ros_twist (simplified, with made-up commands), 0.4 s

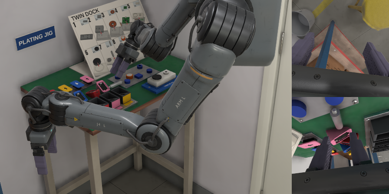R 429 -540 888, 47 40 -79, -65 76 0, 36. L 540 103 919, 0 0 -100, 0 100 0, 94. Base. Camera 111 1174 1783, 10 -86 -51, -99 -10 -3

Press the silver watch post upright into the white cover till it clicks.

right_twist: {linear: {x: 0.009, y: 0.000, z: -0.017}, angular: {x: 0.02, y: -0.03, z: -0.02}}
right_gripper: {position: 0.036}
left_twist: {linear: {x: 0.000, y: 0.000, z: 0.000}, angular: {x: 0.00, y: 0.00, z: 0.00}}
left_gripper: {position: 0.094}
cmd_vel: {linear: {x: 0.000, y: 0.000}, angular: {z: 0.000}}
